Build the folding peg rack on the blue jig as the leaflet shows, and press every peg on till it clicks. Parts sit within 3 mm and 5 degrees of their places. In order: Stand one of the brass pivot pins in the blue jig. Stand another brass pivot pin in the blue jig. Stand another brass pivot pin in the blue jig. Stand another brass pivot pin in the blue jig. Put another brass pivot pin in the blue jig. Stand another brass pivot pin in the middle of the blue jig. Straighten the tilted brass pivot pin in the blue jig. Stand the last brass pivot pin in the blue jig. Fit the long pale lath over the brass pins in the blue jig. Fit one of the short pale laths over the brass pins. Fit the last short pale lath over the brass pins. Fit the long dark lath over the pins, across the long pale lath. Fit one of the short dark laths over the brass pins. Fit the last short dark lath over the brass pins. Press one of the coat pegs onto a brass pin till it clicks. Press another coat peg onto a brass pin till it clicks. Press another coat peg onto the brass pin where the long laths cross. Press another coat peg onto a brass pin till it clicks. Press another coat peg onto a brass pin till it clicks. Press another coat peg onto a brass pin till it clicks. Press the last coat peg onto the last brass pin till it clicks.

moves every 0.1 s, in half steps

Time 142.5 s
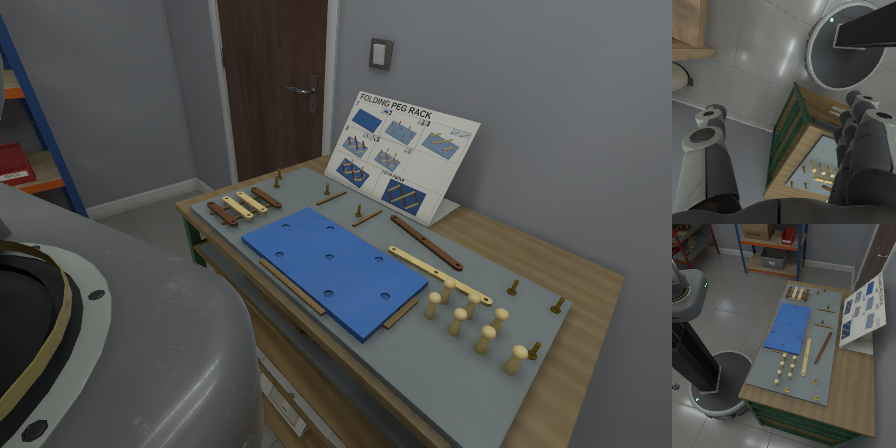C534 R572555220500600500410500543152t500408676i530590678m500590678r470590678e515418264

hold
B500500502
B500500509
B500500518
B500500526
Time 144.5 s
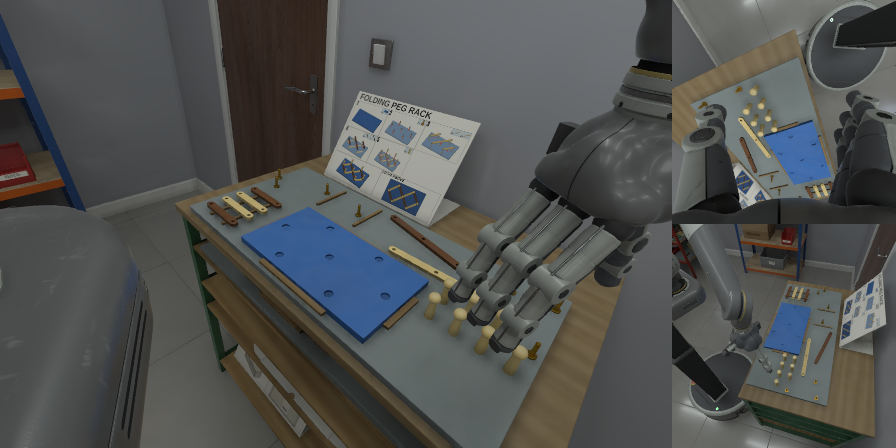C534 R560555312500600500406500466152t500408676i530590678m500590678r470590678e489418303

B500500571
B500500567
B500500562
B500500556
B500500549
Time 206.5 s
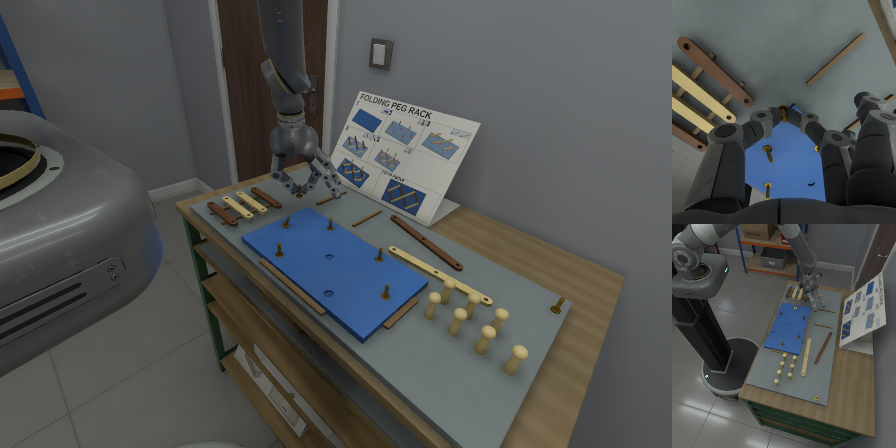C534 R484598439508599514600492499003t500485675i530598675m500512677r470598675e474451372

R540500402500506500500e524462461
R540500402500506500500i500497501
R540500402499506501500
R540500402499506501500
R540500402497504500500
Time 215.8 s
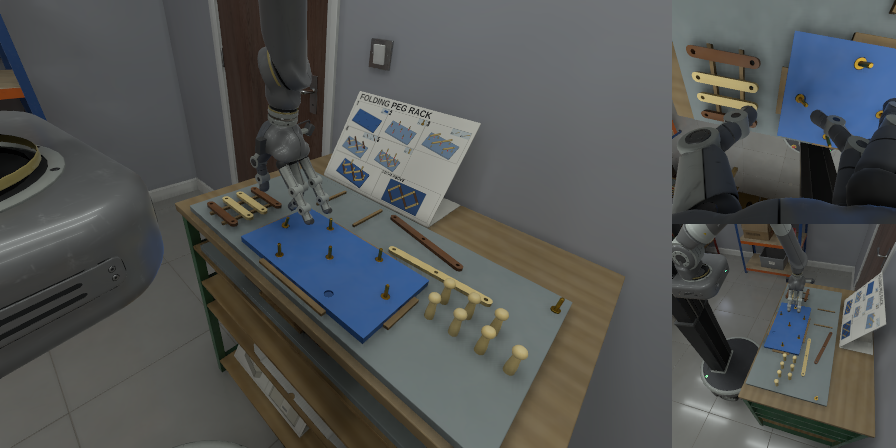C534 R472592421490599508577513437074t500451676i530624657m500548678r470625657e478441362

R506498495493504493500e480498511
R509512497490506490500e467504523
R504522499489506488500
R500524500492504491500
R500520500497504494500
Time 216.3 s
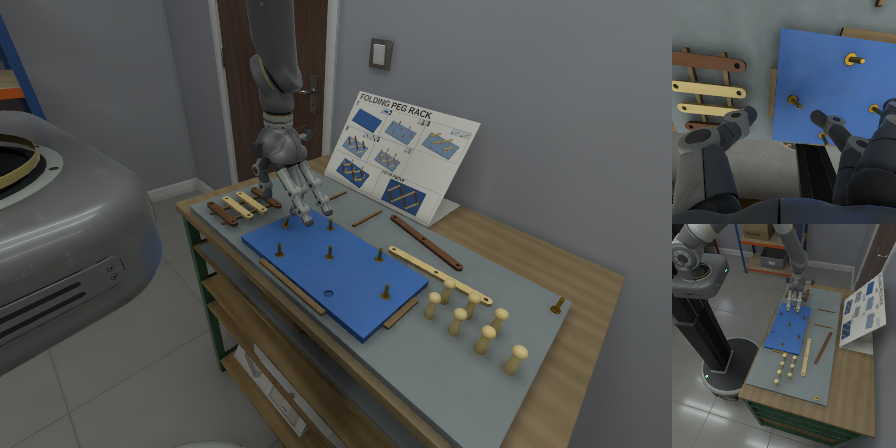C534 R473596420499600500574501433074t500451676i530624657m500548678r470625657e471443368

R501516499500502497500
R500516497
R499520501
R500522500
R501518499
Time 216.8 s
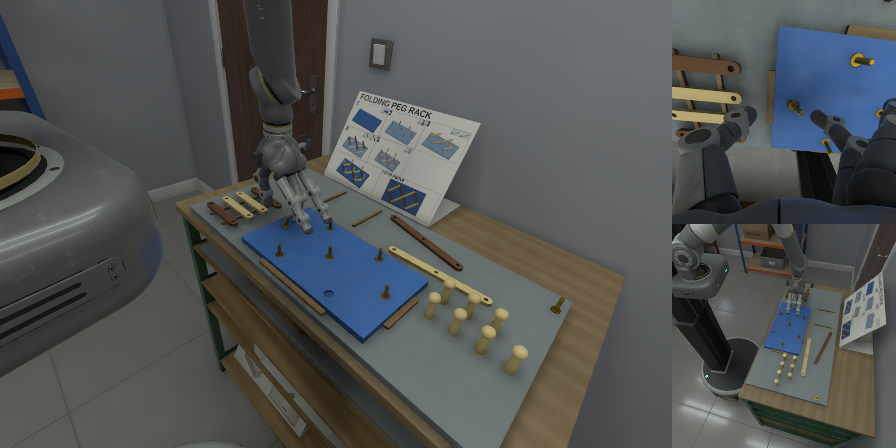C534 R474602420500600500574500433074t500451676i530624657m500548678r470625657e470446371

R501514499
R500508500
hold
hold
hold
R497500503
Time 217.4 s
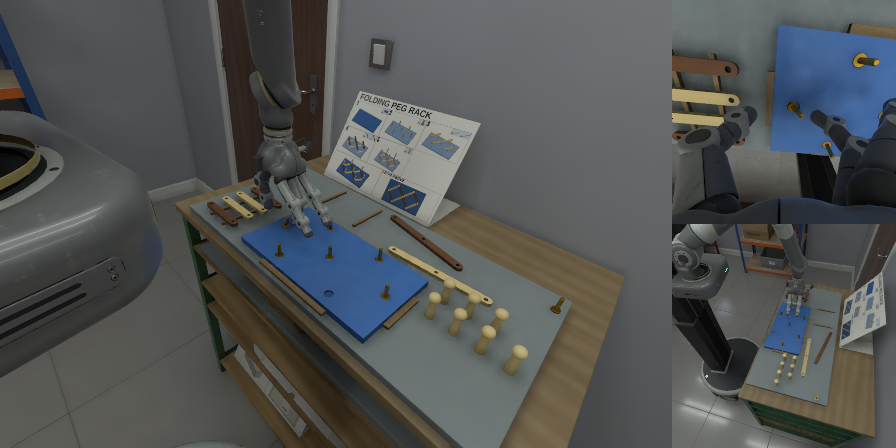C534 R474603420500600500574500433074t500451676i530624657m500548678r470625657e470448372

R493500507
R490500510
R490500510
R490500507
R491498505
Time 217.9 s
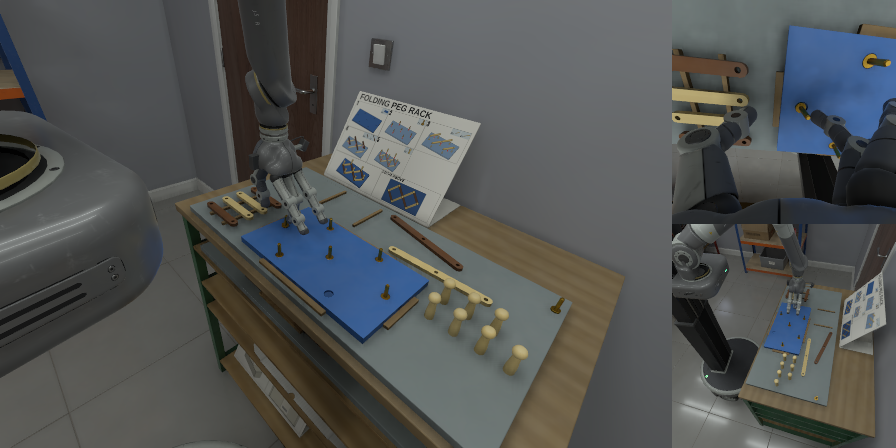C534 R471603423500600500574500433074t500451676i530624657m500548678r470625657e468448373

R500494500
R506486495
R506476495
R503470497
R501474499
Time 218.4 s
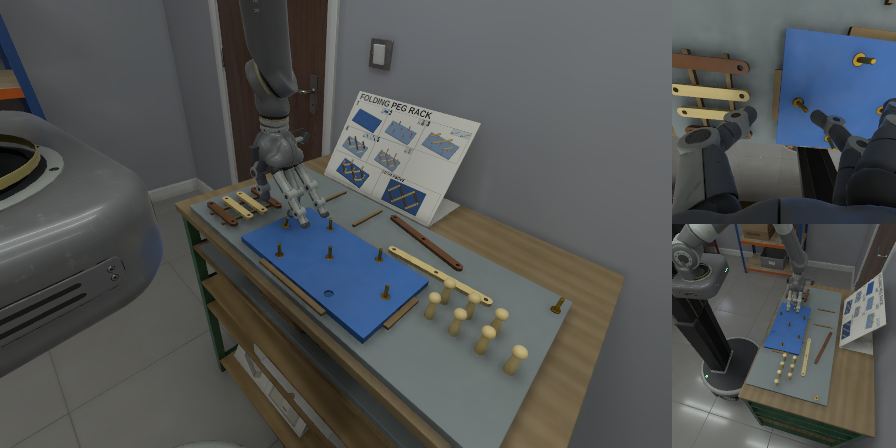C534 R472598422500600501574500432074t500451676i530624657m500548678r470625657e468445370

R500480500
R500490500
hold
hold
hold
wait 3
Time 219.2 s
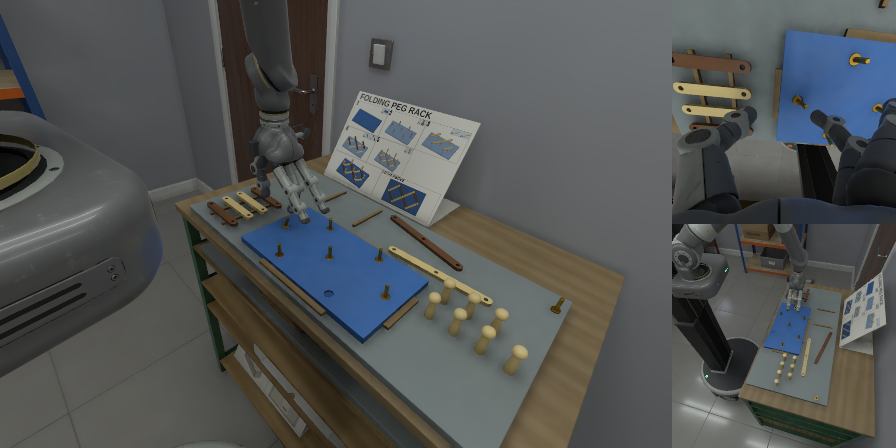C534 R472596422500600500574500433074t500451676i530624657m500548678r470625657e468443369

R501492499
R504484496500498500500
R506492492
R509506489500498500500
R507516493
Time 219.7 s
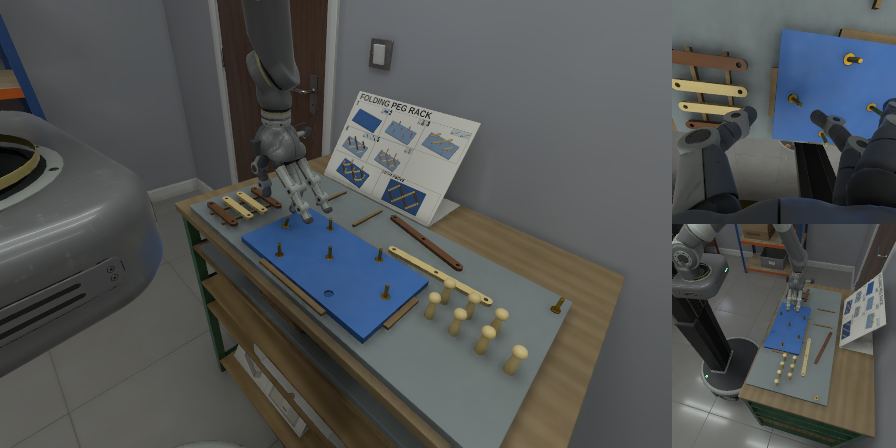C534 R473595420500600500575500434074t500451676i530624657m500548678r470625657e469442368

R504518499500498500500
R500518500
R500518500
R501520499
R501522499
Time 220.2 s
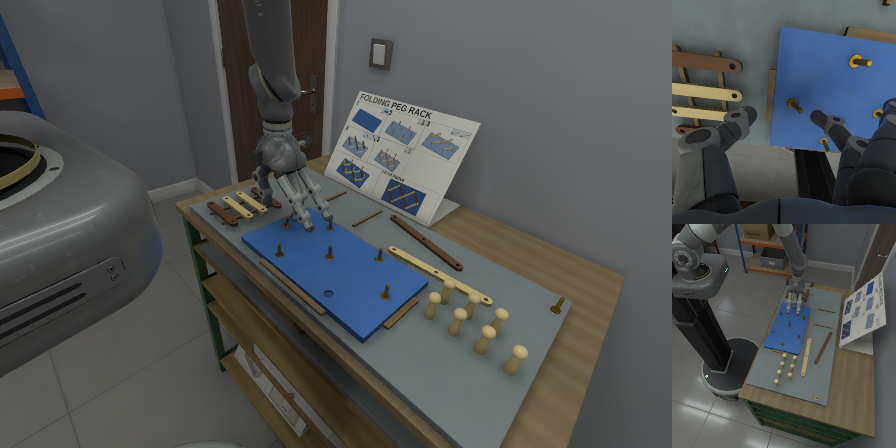C534 R474601420500600500575500434074t500451676i530624657m500548678r470625657e470445370

R500518500
R500514500e508512506
R500508500
hold
R500500500
hold
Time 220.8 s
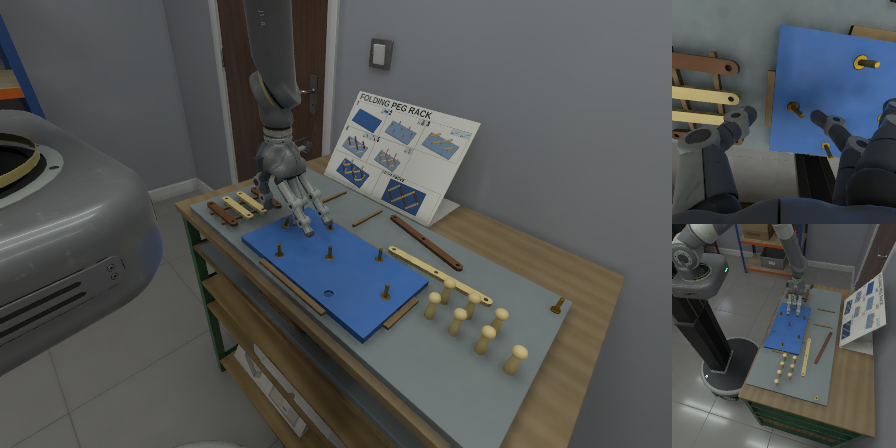C534 R474603420500600500575500434074t500451676i530624657m500548678r470625657e471448372

hold
R497500503
R493500507
R490500510
R490500510
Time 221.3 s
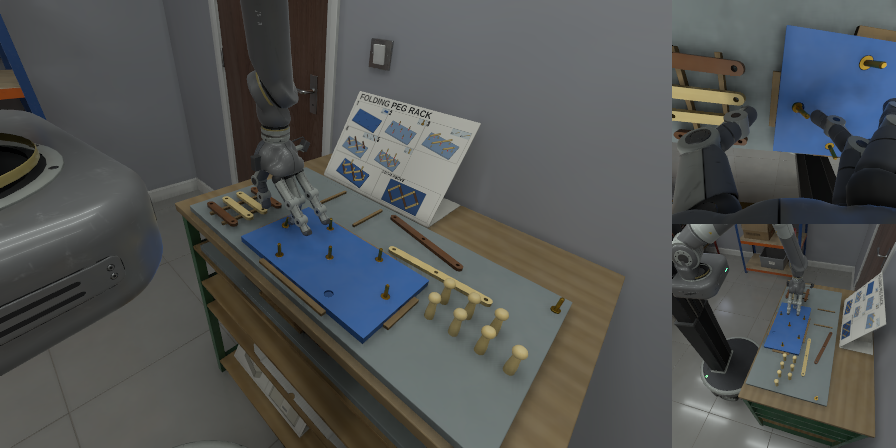C534 R472603422500600500575500434074t500451676i530624657m500548678r470625657e470448373

R490500507
R493498504
R500494500
R504486496
R506476495
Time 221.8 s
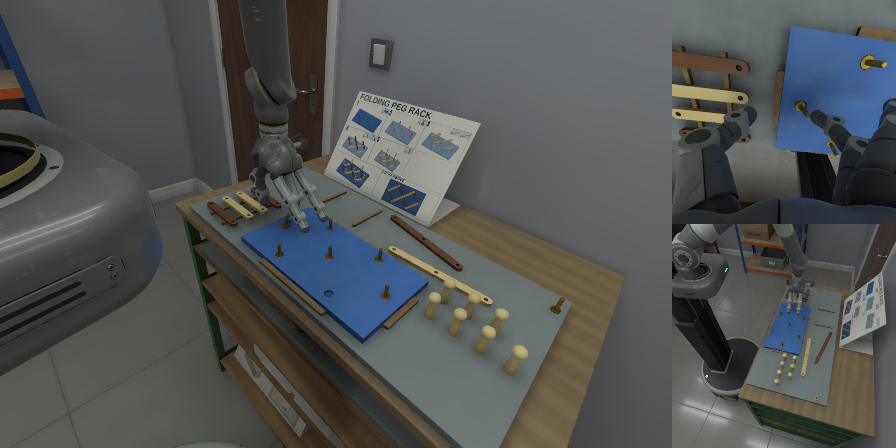C534 R471601422500600500575500434074t500451676i530624657m500548678r470625657e469447372

R503468497
R501472499
R500482500
R500492500
hold
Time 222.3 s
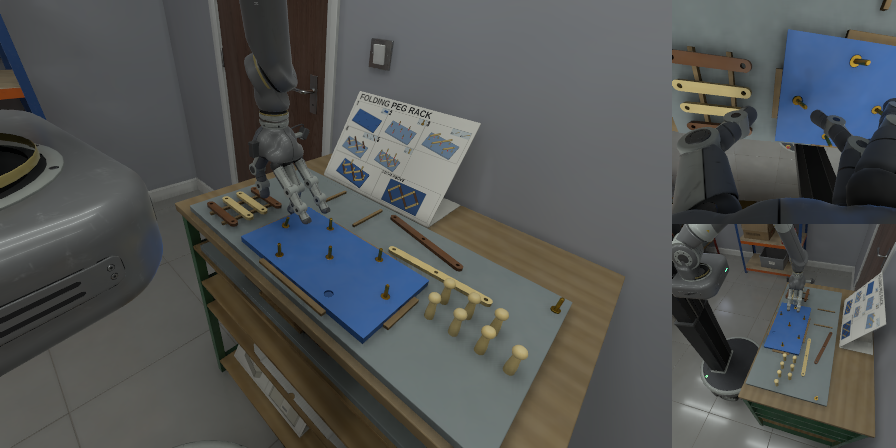C534 R472596422500600500575500434074t500451676i530624657m500548678r470625657e469443369

hold
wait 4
R501494499500494500500t500509500m500492500
R503488497501488499500t500512500m500488500
R504490493504480496500t500512500m500488500
R506494492506472495500t500512500m500488500
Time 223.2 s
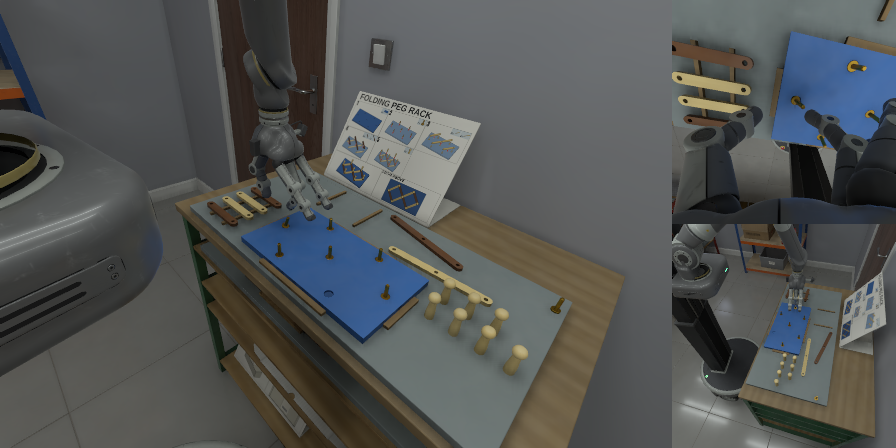C534 R472594421502600502581500442054t500460676i530624657m500538678r470625657e468441368

R507496493506468495500t500512500m500488500
R507496493506466495500t500512500m500488500
R507496493506466495500t500501500m500498500
R506498492507466496500t500504499i500497502m500494498r500497503
R507500490507466496500t500502500i500501500m500499500r500500501
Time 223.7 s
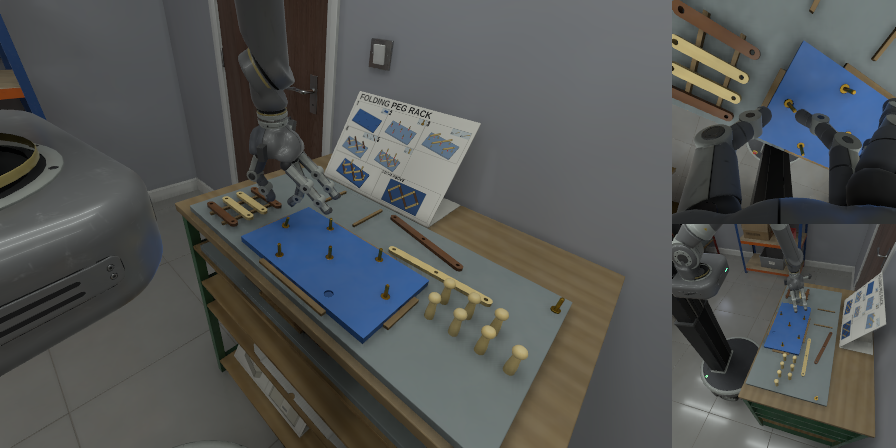C534 R474593419505599509596498471031t500471676i530624658m500525678r470624657e469438365

R509500492507466496500t500504499i500499501m500494499r500499501
R510498490509468497500t500506499i500496504m500491498r500496503
R510498490509468497500t500499500i500501500m500501500r500501499
R509500492509466497500t500502500i500500501m500498500r500502498
R509502492508466500500t500501501i500503498m500503502r500506495
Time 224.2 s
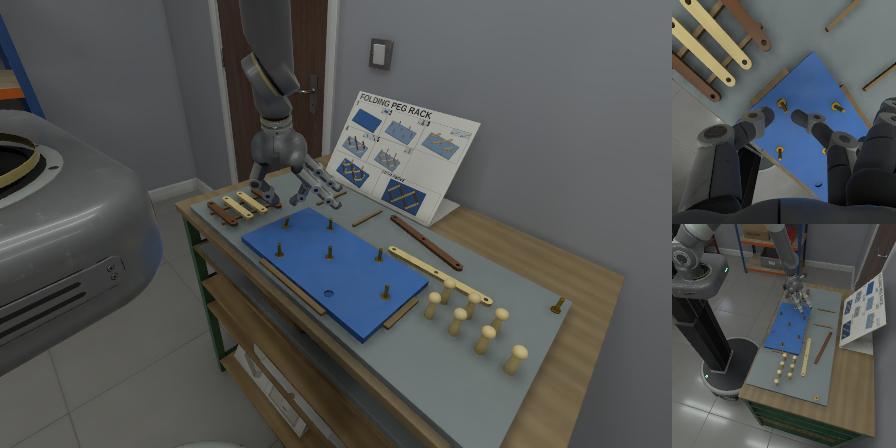C534 R477593417503598519600496504022t500475675i530623659m500520677r470620661e472436362

R509504492508466500500t500501500i500501499m500498500r500504497
R509504492508466500500t500504499i500498502m500492498r500500499
R506504492508466500500t500501500i500500499m500501500r500502498
R507504493510468502500t500500501i500502498
R507506493508468503500i500504496
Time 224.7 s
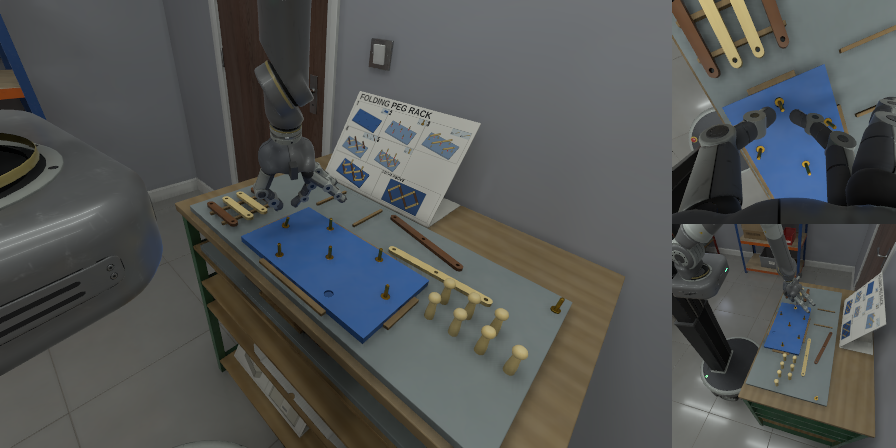C534 R479594415496596527593494536019t500477675i530621660m500519677r470624658e484438356

R507506493507466504500i500503497
R506506495508466503500i500505496e591538445
R507506496508466503500e590544441
R506510497507468504500i500503497e585552442
R506512497508472506500e578558443
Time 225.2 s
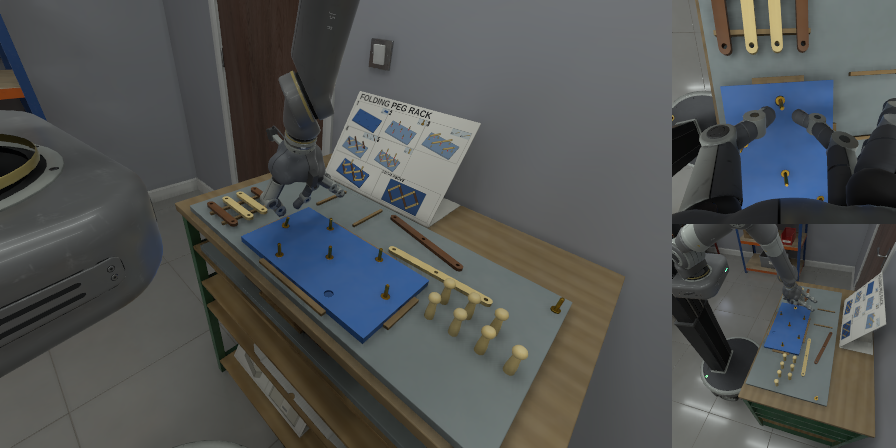C534 R480596414485594530579493562022t500476676i530625657m500521678r470625657e506448342

R506512497507478504500
R504512499503486503500
R500508500501494501500
hold
hold
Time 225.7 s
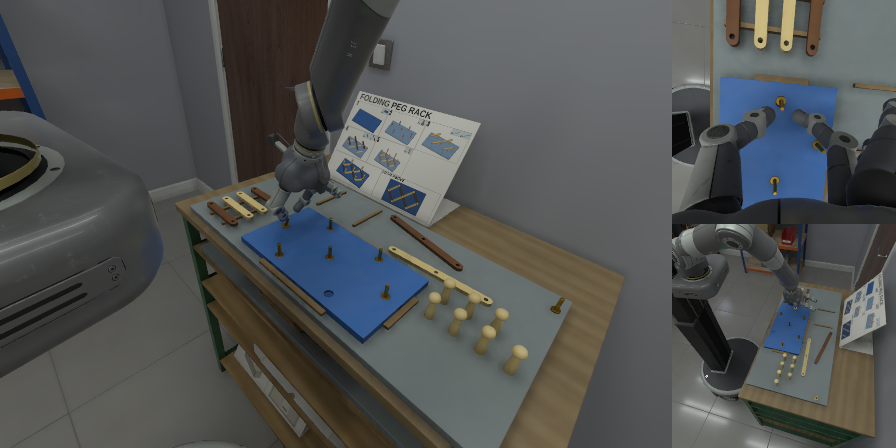C534 R481599414478593531569492572022t500476676i530624657m500521678r470625657e515456335

R497500500
hold
R500500500
hold
hold
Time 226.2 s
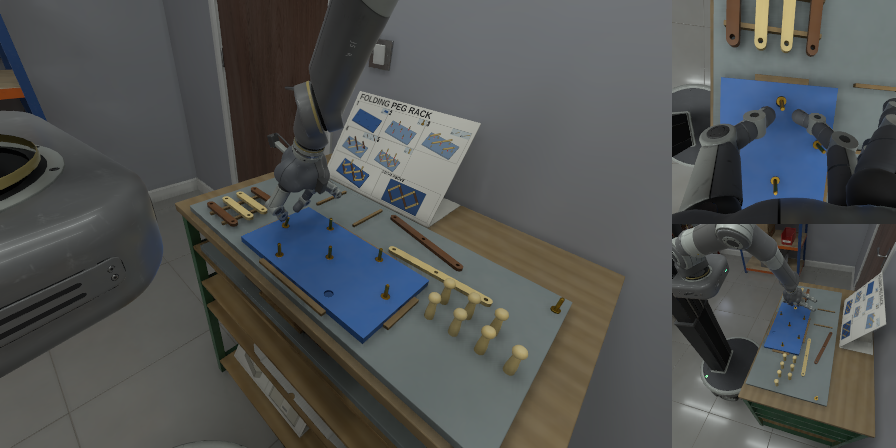C534 R481599414478593531569492572022t500476676i530624657m500521678r470625657e515456336

hold
hold
hold
R499508501
R496518504
R493526507499502501500
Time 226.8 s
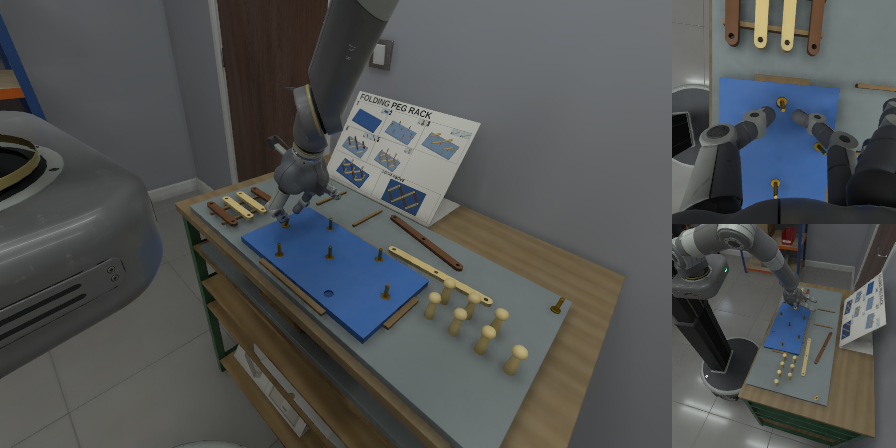C534 R480601414478593531569493572022t500476676i530624657m500521678r470625657e514457337

R493530510t500505500m500497501
R493526507m500496501
R496518504t500505500m500495500
R497508503t500505500m500494500
Rt500505500m500494500
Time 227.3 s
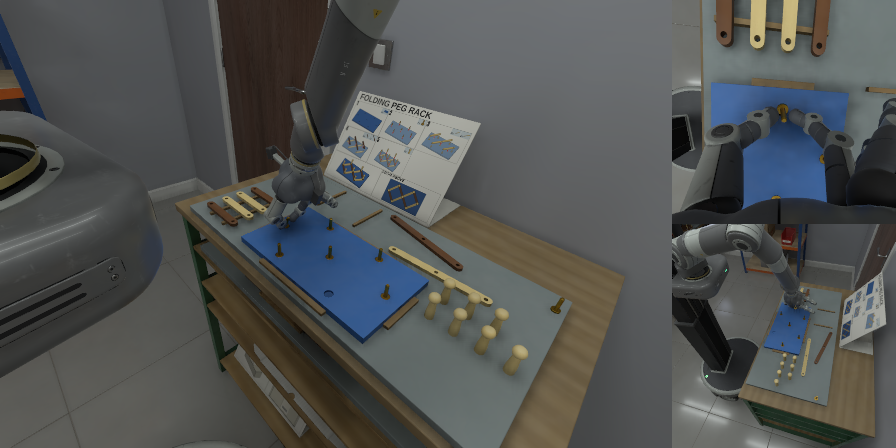C534 R478606416478593530570493572011t500482676i530624657m500516678r470625657e513461343

Rt500505500m500495500
Rt500505500m500494500
Rt500502499m500497498
Rt500504498i500497503m500492496r500497503
Rt500507496i500493506m500487494r500493506
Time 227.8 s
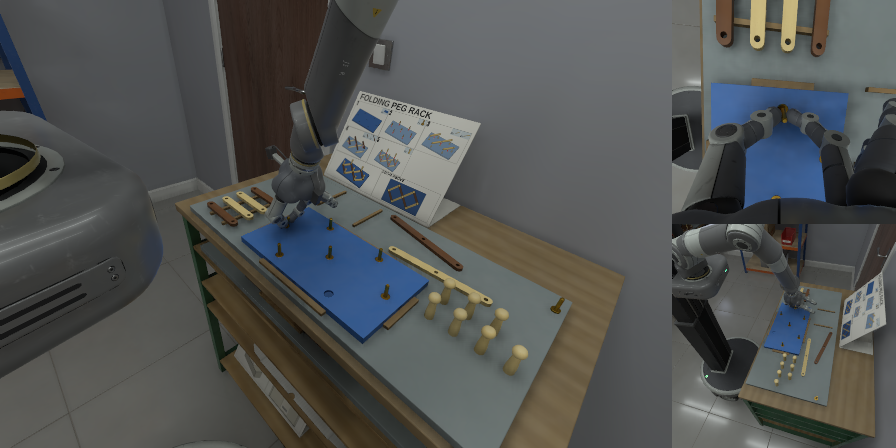C534 R479606416478593530570493572004t500485676i530624657m500512678r470624657e513460343

Rt500508496i500493506m500487494r500493506
R500498500499500499500t500508497i500492506m500487495r500492506
R500490500t500508497i500492506r500492506
R500482500497502497500i500492506r500492506
R500478500492504491500i500492505r500492505
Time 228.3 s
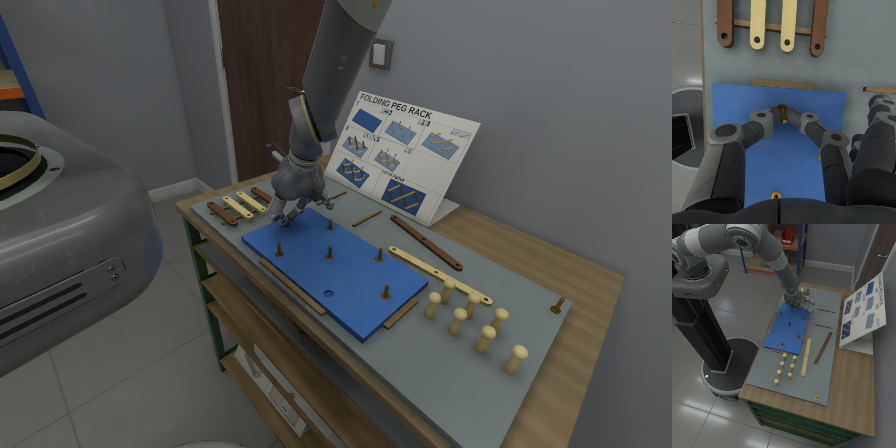C534 R479604416479593529570493571003t500485676i530612667m500511678r470612667e511458343

R496478501485506484500i500492505r500492505
R493478504479508478500i500492505r500493504
R494478505477508478500i500492504r500493504
R496480507478508480500e441478542
R496488504481508482500i500496502r500495502
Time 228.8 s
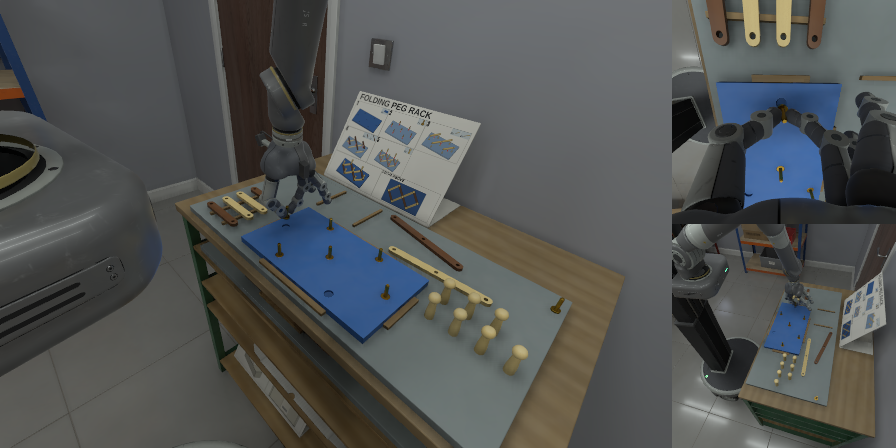C534 R478599416496599515573493568003t500485676i530600674m500511678r470602673e493447356

R493498507488506487500i500495502r500496502
R493506507490502490500
R497506503r500496501
R499502501499500499500
R500500500
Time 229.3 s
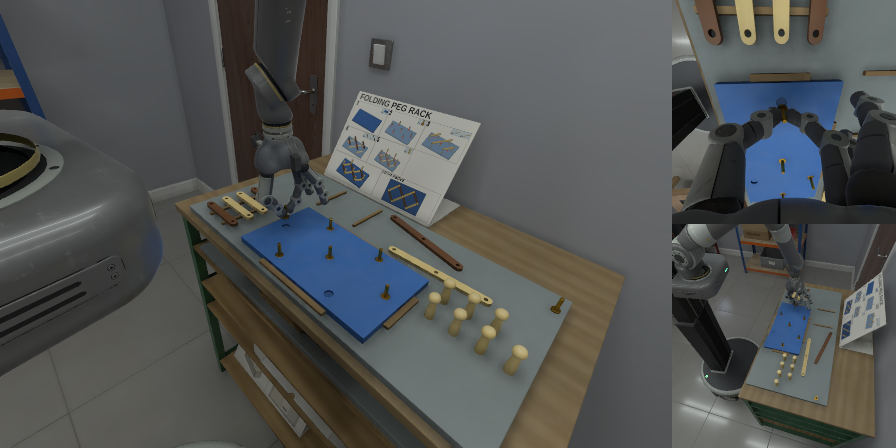C534 R477599417505600505575493566003t500485676i530595676m500511678r470595676e487447362

hold
hold
hold
hold
R499506499501500499500
R499516499503500497500
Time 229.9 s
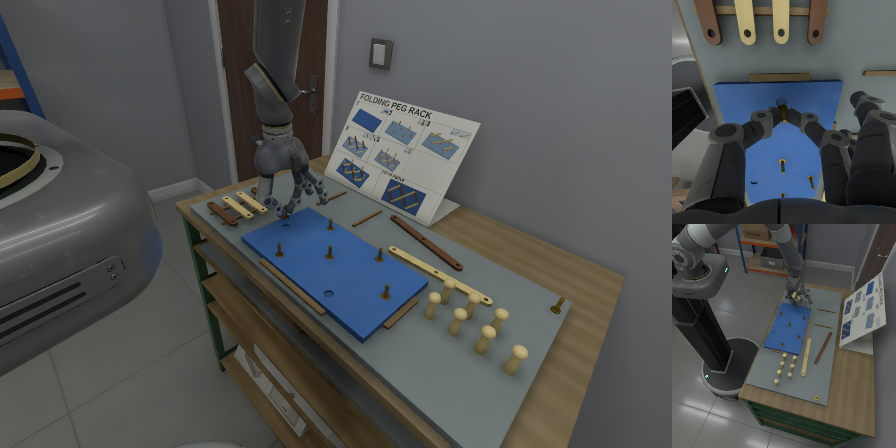C534 R477600417506600506575492566003t500485676i530595676m500511678r470594676e486447362

R499522499
R499522499501500499500
R501520499
R500514500501500499500
R500510500
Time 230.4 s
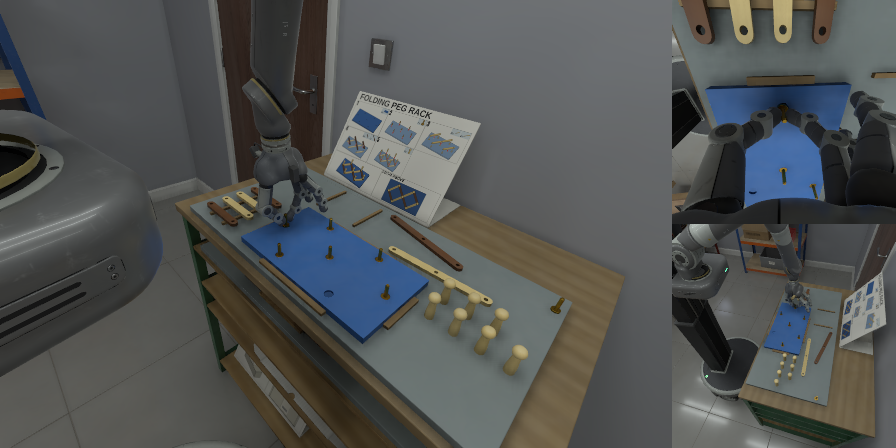C534 R477605417507599507575490566003t500485676i530595676m500511678r470594676e483450366

R500510500
hold
hold
hold
Rt500506498m500490496
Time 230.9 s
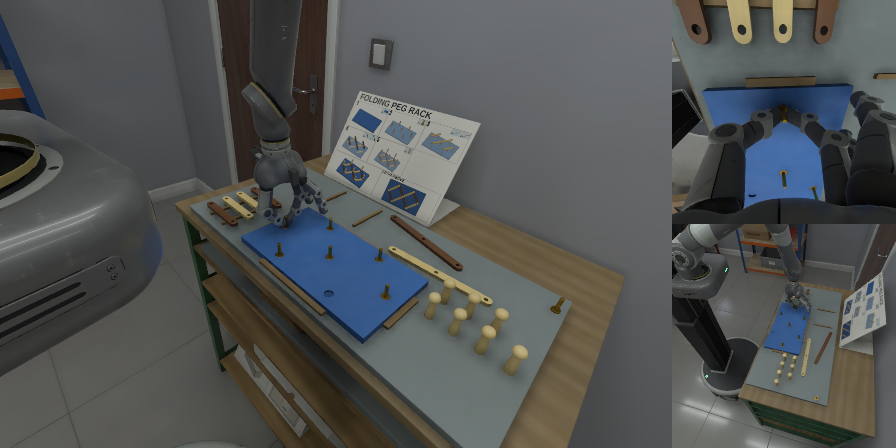C534 R477607417507599507575490566003t500485676i530595676m500511678r470594676e483451367

Rt500502499m500497499
Rt500499500m500501500
Rt500498500m500502500
Rt500497500m500503500
Rt500496500m500504500
Rt500493500i500514493m500508500r500514493
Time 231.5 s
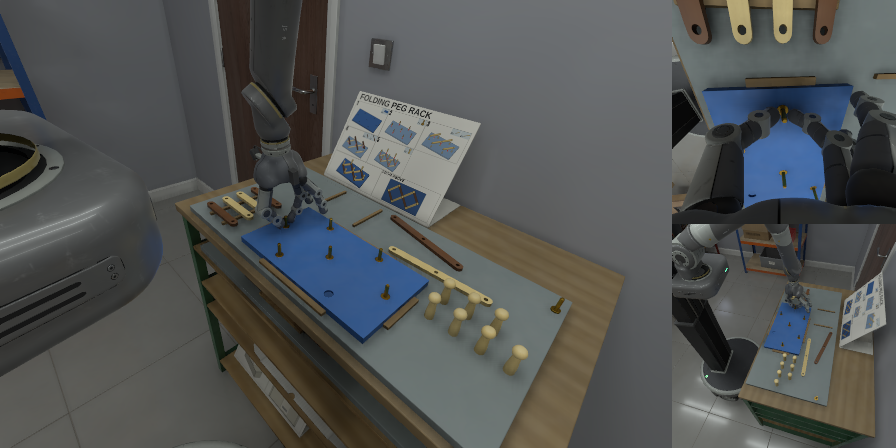C534 R477607417507599507575490566010t500482676i530595676m500515678r470594676e483451367

Ri500520489m500506500r500517491
Ri500522486r500520488
Ri500515489r500514490
Ri500510492r500511492
Ri500506495r500508494
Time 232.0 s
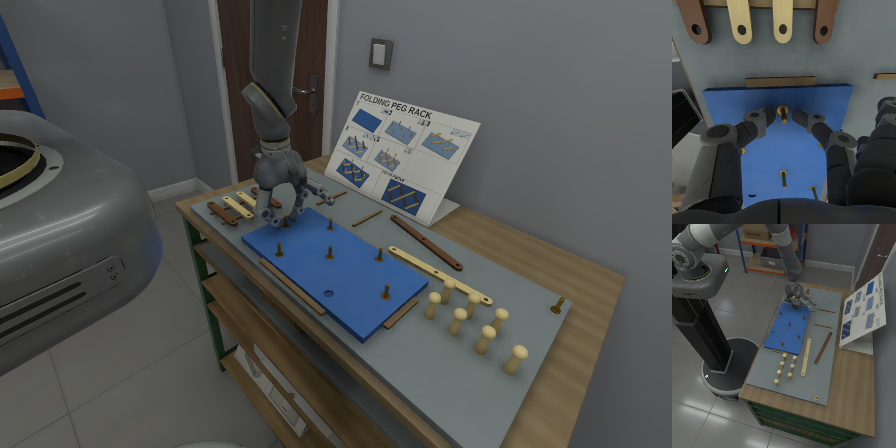C534 R477607417507599507575490566021t500476676i530620660m500521678r470618662e483451367

Ri500504497
Rr500503497
Ri500501499
hold
Rr500501499
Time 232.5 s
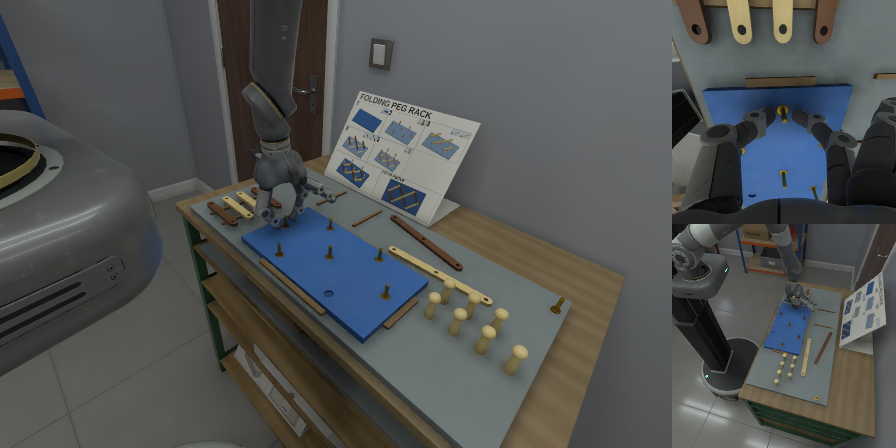C534 R477607417507599507575490566021t500476676i530622659m500521678r470624657e483451367

R500498500i500503497
R500488500
R501476499
R510462496
R523454489
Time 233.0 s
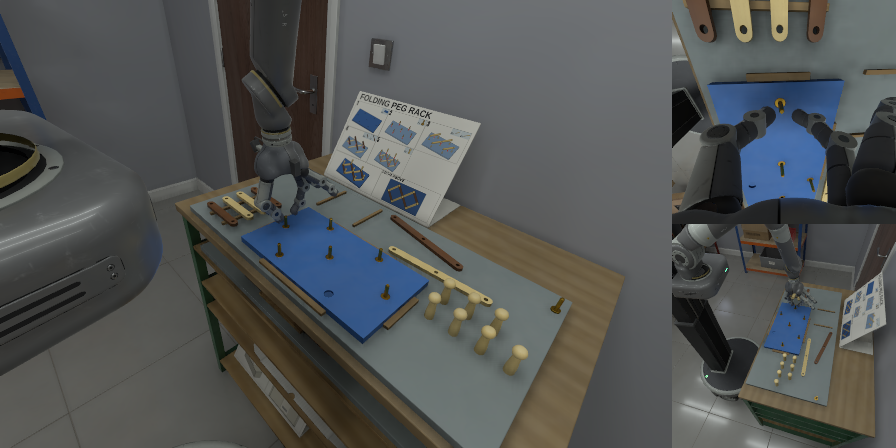C534 R478600417508599507575489566021t500476676i530622659m500521678r470624657e484447364

R549460479
R572472471497500500500e545486449
R589486463e555496448
R597496461e554502449
R599498459499498499500e550506451
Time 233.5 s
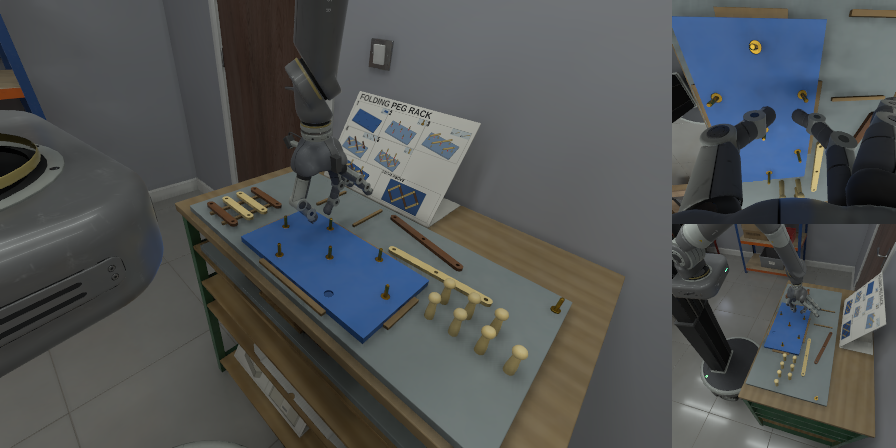C534 R500595407508600506574490566021t500476676i530622659m500521678r470624657e495443350

R597500461
R599500462
R597500461497500500500
R599500459
R599500459499498499500
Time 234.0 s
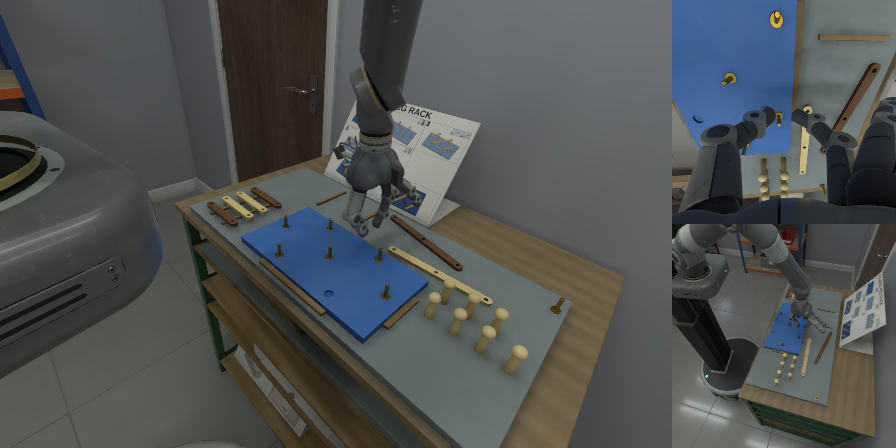C534 R528595396508600505574491567021t500476676i530622659m500521678r470624657e508446337

R599500459499498499500e540520452
R600500461e538524453
R599500459499500499500e534526457
R597498461497498497500e531526460
R597500461
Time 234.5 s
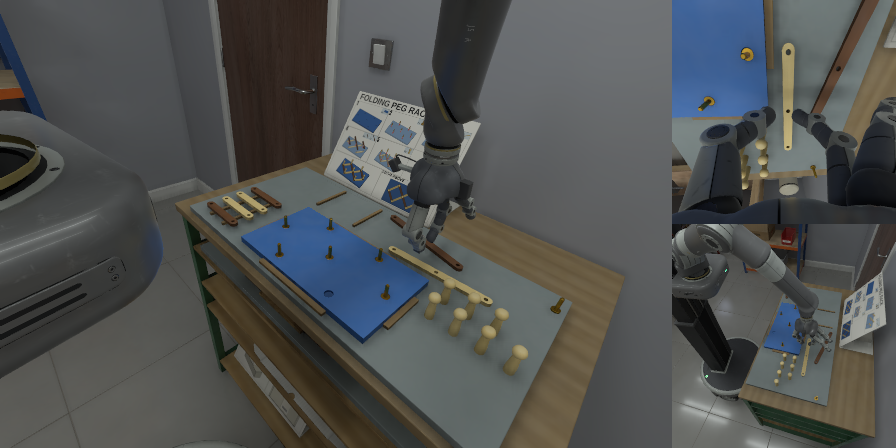C534 R556595385509600503572491569021t500476676i530622659m500521678r470624657e518453324

R599500462499500499500
R600500461499500499500
R597500461
R597500461499498499500
R599500462497498497500e522544479
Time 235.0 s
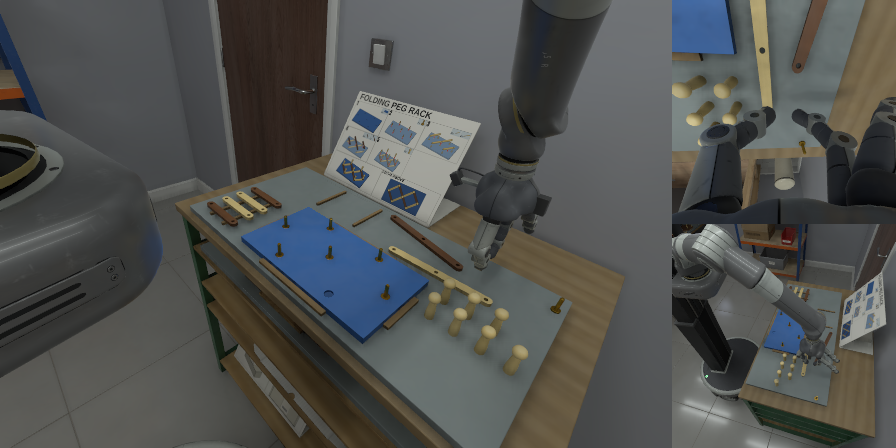C534 R581595375509600502572492569021t500476676i530622659m500521678r470624657e525463315

R599500462e520548481
R597500461e520552489
R595502460499500499500e519558494
R592508463
R576516470500498497500
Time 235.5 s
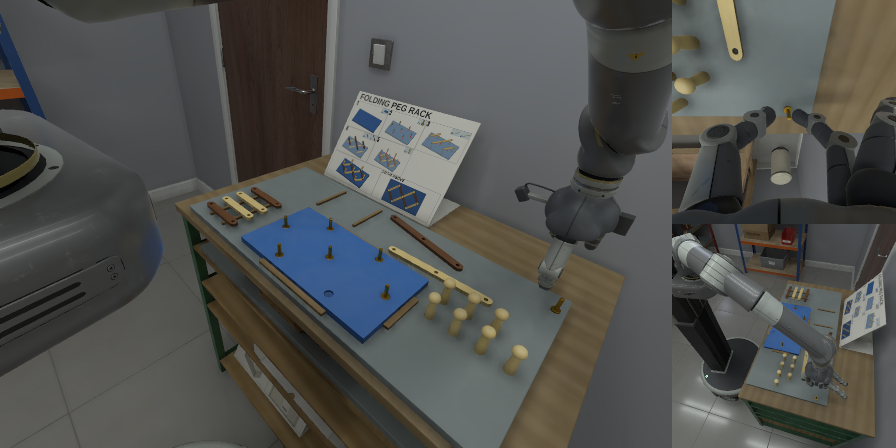C534 R610596363509600501571493570021t500476676i530622659m500521678r470624657e531480313

R559522478
R536524486
R516522493
R506512500
R501502501499500499500
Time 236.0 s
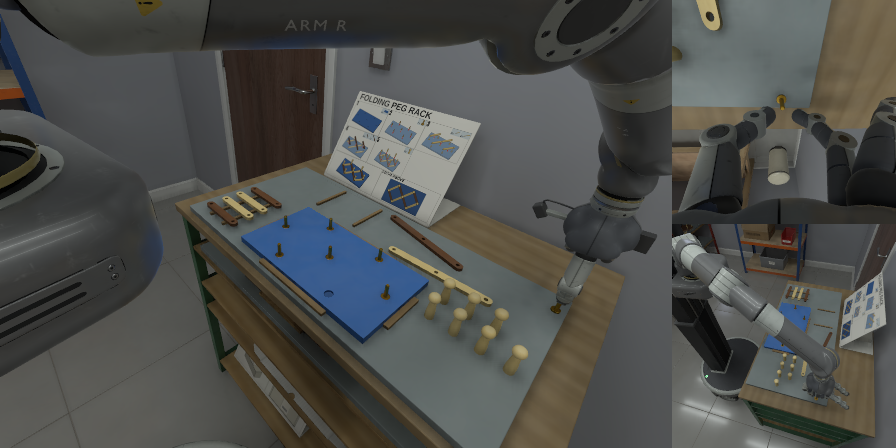C534 R617601360510600501571492570021t500476676i530622659m500521678r470624657e532491315

hold
hold
R500500500
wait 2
R500508500
R500518500
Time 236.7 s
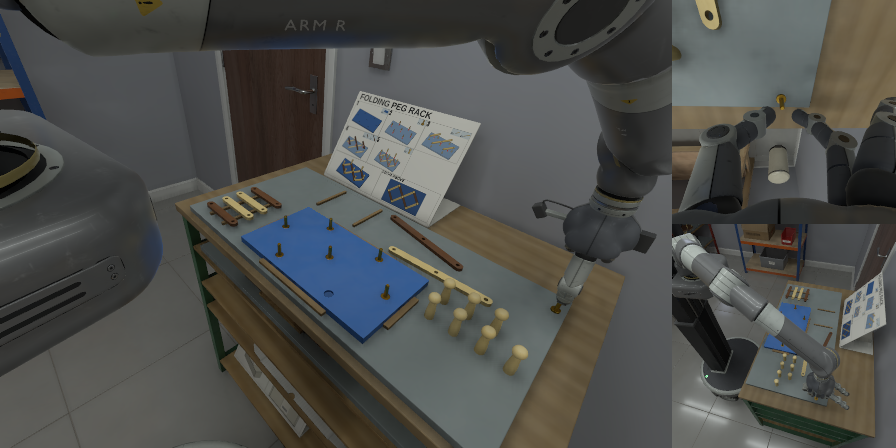C534 R617602360510599500571492570021t500476676i530622659m500521678r470624657e532492315

R500528500
R500532500t500504500i500503498m500495500
R500528500t500505500m500494500
R501518499t500505500
R500510500t500505500m500494500
